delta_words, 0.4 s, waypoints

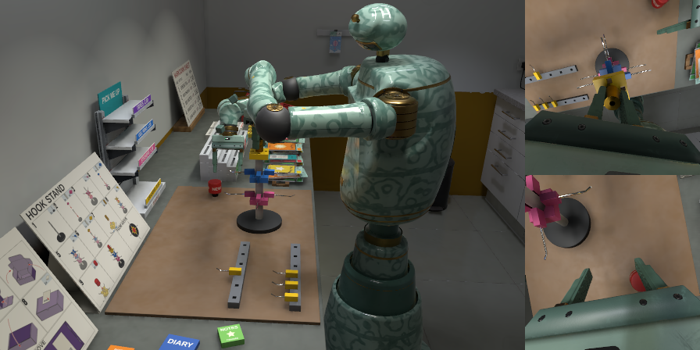R -122 617 1545, -2 90 -43, -100 0 5, 77. L -9 464 1379, -2 100 1, 50 0 86, 25. Base. Camera 1549, 0 38 92, 100 0 0

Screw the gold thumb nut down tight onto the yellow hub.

R right 0 L right 1 down 1 tipnear 1 cw 4 close 6 B500500500
